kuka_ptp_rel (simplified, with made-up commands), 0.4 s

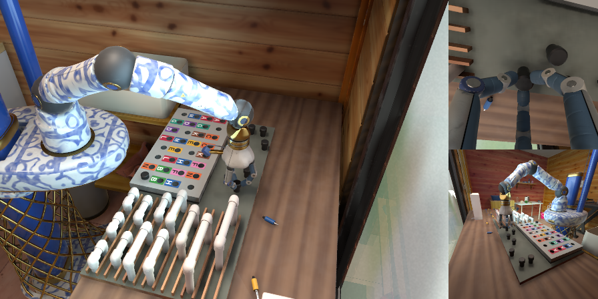R joints 39 55 43 87 -43 56 -38, 580 -108 69, 0 0 -100, 57 82 0, 19, tips 0 -16 145, 16 10 146, -15 9 145. Torso joints 548. Base. Camera 540 -947 920, 0 76 -65, 100 0 1

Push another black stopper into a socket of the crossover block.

PTP_REL {A1 9.60, A2 -13.47, A3 3.03, A4 20.83, A5 3.11, A6 -7.37, A7 1.38}
GRIP(22.4)
